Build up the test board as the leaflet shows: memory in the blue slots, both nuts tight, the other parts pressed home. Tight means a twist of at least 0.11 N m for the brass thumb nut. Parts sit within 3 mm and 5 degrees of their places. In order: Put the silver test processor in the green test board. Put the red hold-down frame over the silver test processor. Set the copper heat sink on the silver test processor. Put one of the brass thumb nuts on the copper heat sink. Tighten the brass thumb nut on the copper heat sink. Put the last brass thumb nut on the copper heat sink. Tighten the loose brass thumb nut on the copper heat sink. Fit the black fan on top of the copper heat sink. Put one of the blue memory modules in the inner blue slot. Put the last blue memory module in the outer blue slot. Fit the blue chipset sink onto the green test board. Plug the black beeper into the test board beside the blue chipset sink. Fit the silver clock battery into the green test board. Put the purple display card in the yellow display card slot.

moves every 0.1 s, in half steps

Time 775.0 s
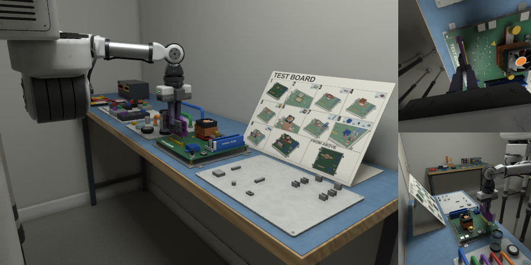C517 R478567496500600500582500557010e392503468

R497508503
hold
hold
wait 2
R502502500
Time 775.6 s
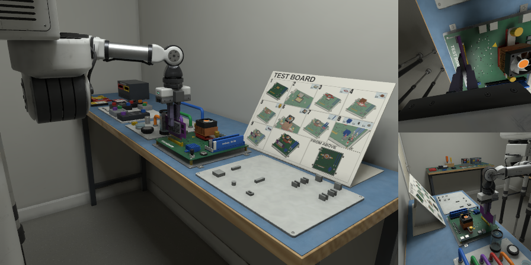C517 R477568496500600500582500557010e392503468

R502506498500500502500
R500508498
R500508500
R500506500
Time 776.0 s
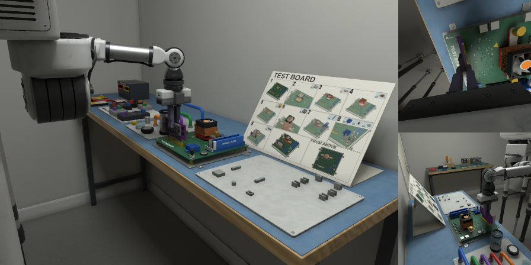C517 R478569496499600500582501557010e393504468

R500508500
R500508500
R500508500
R500510500
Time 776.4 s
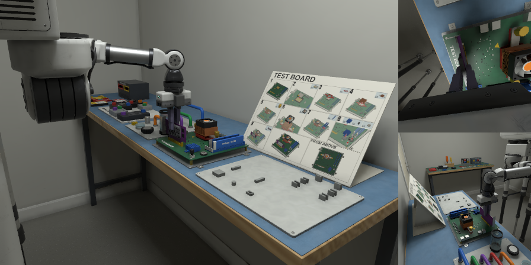C517 R478571496499600500582500557010e393505468

R500514500
R500516500
R500520500500500500500
R500526500
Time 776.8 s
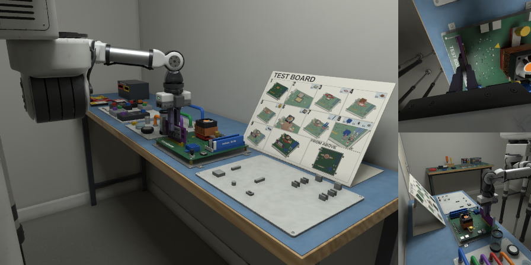C517 R478572496499600500582500557010e393505469

R500532500
hold
hold
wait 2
R500520500
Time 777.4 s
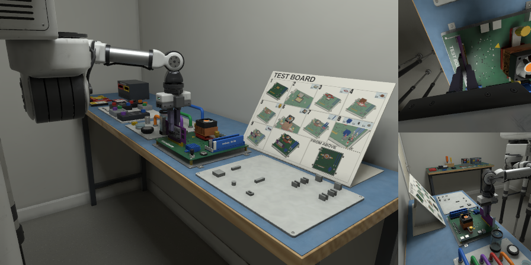C517 R478572496500600500582500557010e393506469

R500512500
R500504500
R500498500
R500496500
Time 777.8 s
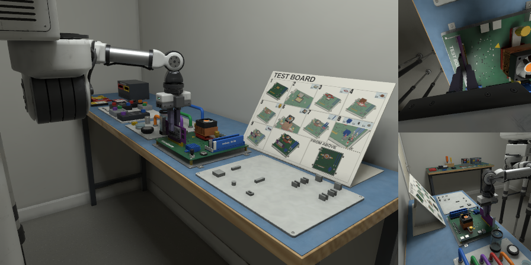C517 R478572496500600500582500557010e393505468

hold
hold
R500500500500500500500
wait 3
R500500500500500500530
hold
hold
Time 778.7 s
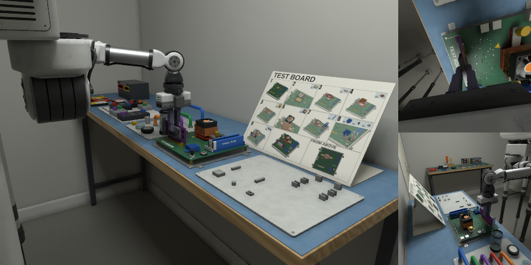C517 R478572496500600500582500557018e393505469

hold
hold
hold
R500492500
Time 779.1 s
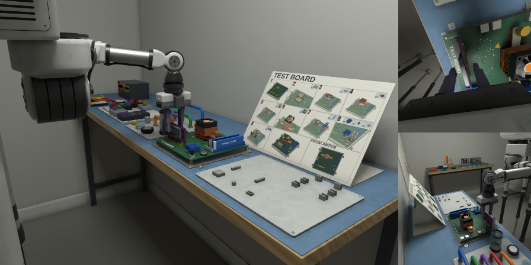C517 R478572496500600500582500557040e393505468

R500472500
R499448496
R499424484
R499414465
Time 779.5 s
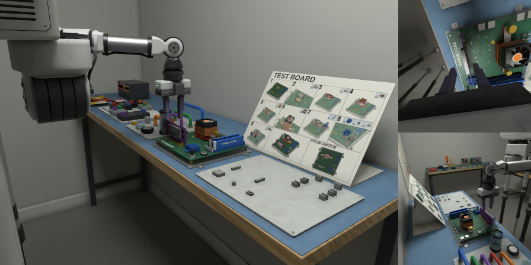C517 R477559494500600501582500557040e392500467

R499424439
R499442427
R497462439
R498478462
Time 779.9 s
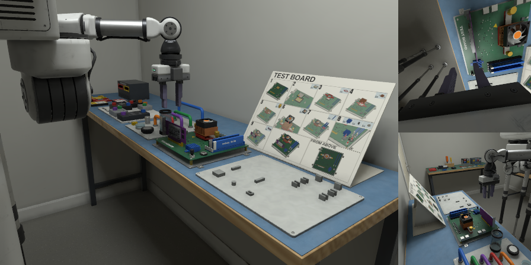C517 R477548480500600501582500557040e389492463

R498490482
hold
hold
hold
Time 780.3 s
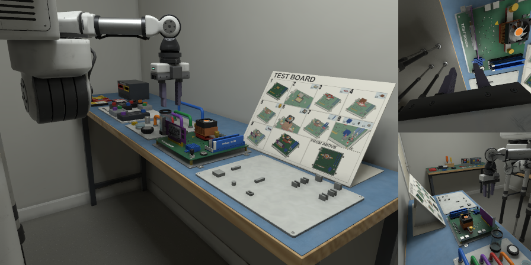C517 R477547479500600500582500557040e389491462

hold
hold
hold
hold
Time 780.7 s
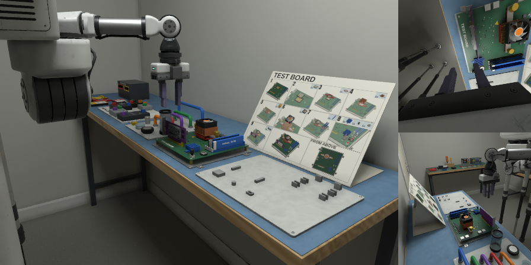C517 R477547479500600500582500557040e389492462

done
